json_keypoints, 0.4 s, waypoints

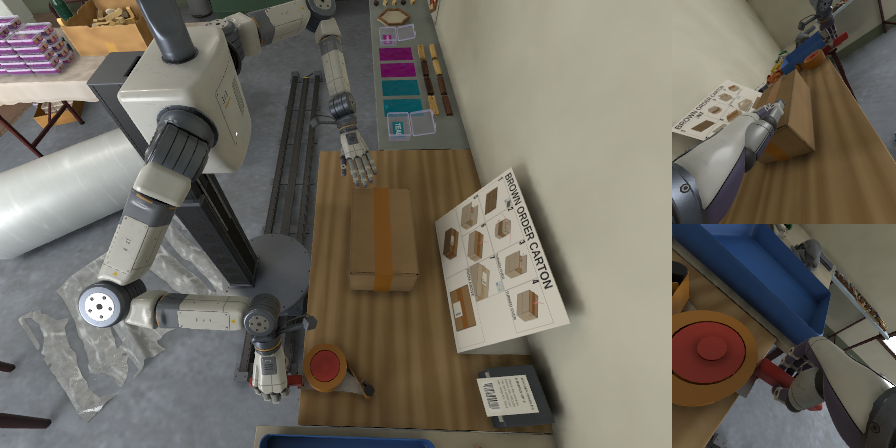R 254 -582 835, 0 0 -100, 8 -100 0, 18, tips 15 31 124, 21 63 125, 4 64 125, -13 63 122, -28 62 110. L 431 39 911, 8 -27 -96, -28 92 -28, 30, tips 56 -104 74, 27 -144 97, 5 -154 102, -18 -145 97, -40 -123 85. Base. Camera 428 -713 1719, -5 56 -82, 100 2 -5
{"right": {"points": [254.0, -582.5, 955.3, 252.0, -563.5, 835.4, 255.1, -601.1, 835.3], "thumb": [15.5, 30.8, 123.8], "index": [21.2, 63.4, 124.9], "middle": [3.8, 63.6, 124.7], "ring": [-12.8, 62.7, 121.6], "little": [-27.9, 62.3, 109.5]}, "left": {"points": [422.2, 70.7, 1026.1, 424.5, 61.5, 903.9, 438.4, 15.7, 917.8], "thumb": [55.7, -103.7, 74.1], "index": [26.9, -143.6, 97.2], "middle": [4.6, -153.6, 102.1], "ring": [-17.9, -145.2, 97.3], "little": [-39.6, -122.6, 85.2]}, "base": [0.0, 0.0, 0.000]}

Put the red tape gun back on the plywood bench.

{"right": {"points": [344.1, -596.3, 955.6, 342.4, -584.5, 835.6, 345.4, -607.5, 835.5], "thumb": [15.5, 43.6, 119.9], "index": [20.8, 57.1, 123.4], "middle": [4.1, 61.1, 123.5], "ring": [-12.7, 60.6, 120.5], "little": [-27.7, 61.8, 109.4]}, "left": {"points": [422.5, 70.6, 1025.9, 424.9, 61.4, 903.8, 438.6, 15.8, 917.5], "thumb": [55.8, -103.6, 74.1], "index": [26.9, -143.1, 97.4], "middle": [4.8, -153.1, 101.8], "ring": [-18.0, -144.5, 98.0], "little": [-39.5, -122.5, 85.2]}}
